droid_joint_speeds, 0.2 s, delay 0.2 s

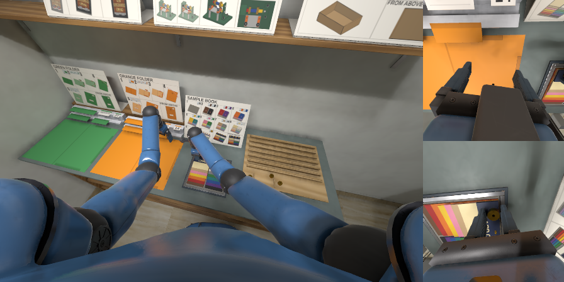R joints -35 39 48 0 -87 130, 547 114 46, 0 0 -100, 100 -8 0, 33. L joints 13 34 69 2 -98 -34, 635 339 112, 8 -1 -100, -36 -93 -2, 94. Torso joints 756. Base. Camera 103 4 833, 58 3 -81, 6 -100 0

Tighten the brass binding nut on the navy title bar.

[0.02, 0.00, -0.01, 0.04, 0.03, -2.12, 0.65, 0.00, 0.00, -0.01, 0.00, 0.00, 0.00, 0.00, 0.000, 0.000, 0.000, 0.00]
